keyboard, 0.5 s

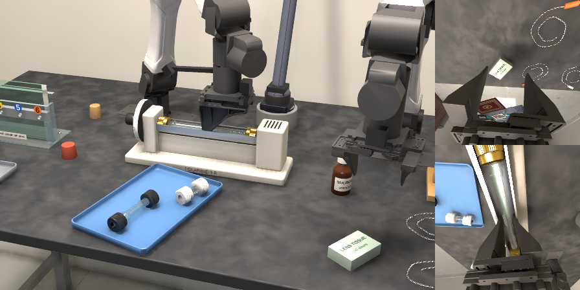R -23 516 1130, 0 100 0, 30 0 96, 21. L 267 478 861, -3 100 -5, 90 1 -43, 75. Camera 604, 0 44 90, 100 0 0

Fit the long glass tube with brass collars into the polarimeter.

R> d1 r17 s2 z12
